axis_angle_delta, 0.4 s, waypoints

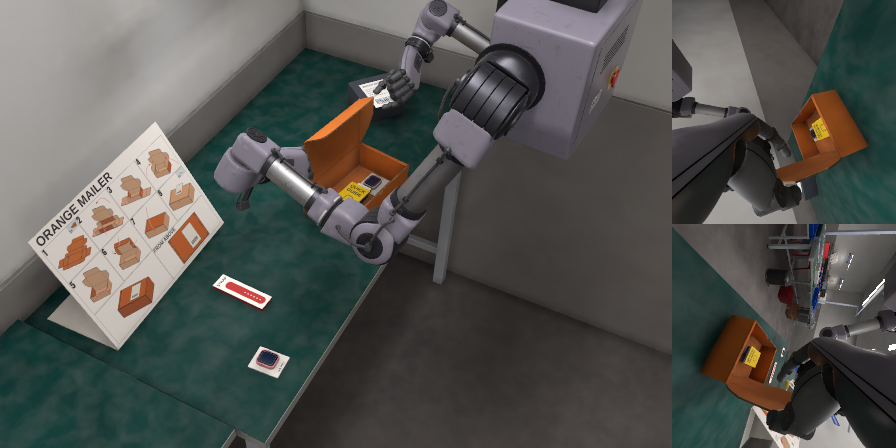R 460 -178 976, 57 63 -52, -76 64 -6, 24, tips 15 20 124, 23 73 125, 5 44 74, -11 40 66, -27 37 60. L 490 162 977, 46 -72 -52, 86 51 7, 23, tips 15 -20 124, 23 -74 126, 5 -43 74, -11 -40 66, -27 -37 60. Base. Camera -312 1203 2112, 39 -59 -71, -84 -55 0

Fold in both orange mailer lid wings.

right position: 2.2 2.1 -1.9; rotation: -0.74 0.63 -0.23 0.1; gripper: 2.4; thumb: 0.0 0.0 0.0; index: 0.0 0.0 0.0; middle: 0.0 0.0 0.0; ring: 0.0 0.0 0.0; little: 0.0 0.0 -0.1
left position: 1.5 -2.9 -1.9; rotation: 0.41 0.36 -0.84 0.8; gripper: 2.3; thumb: 0.0 0.0 0.0; index: 0.0 0.0 0.0; middle: 0.0 0.0 0.0; ring: 0.0 0.0 0.0; little: 0.0 0.0 0.0
base: 0.0 0.0 0.0
